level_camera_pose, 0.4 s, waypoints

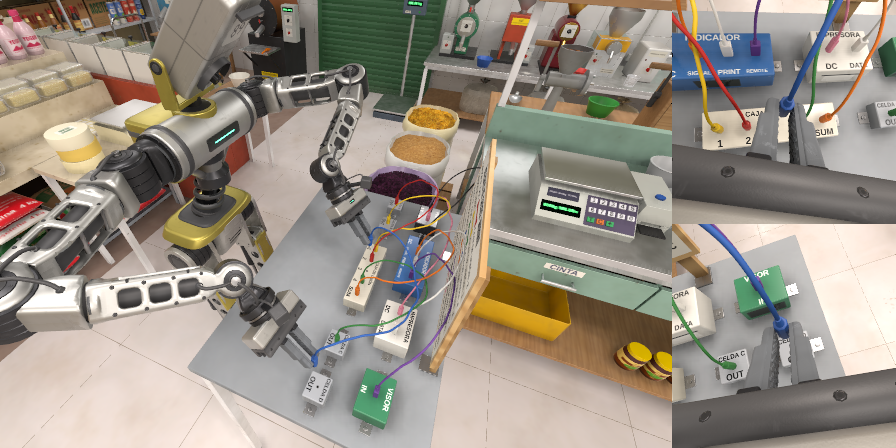R -42 583 252, 61 72 -33, -47 -1 -88, 12. L 91 582 563, 53 73 -43, -63 0 -78, 11. Base. Camera 747, 1 69 73, 100 -1 0
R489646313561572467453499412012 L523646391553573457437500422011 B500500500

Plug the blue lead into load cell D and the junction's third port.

R490665313562571467453500412000 L523664390554572455436500423000
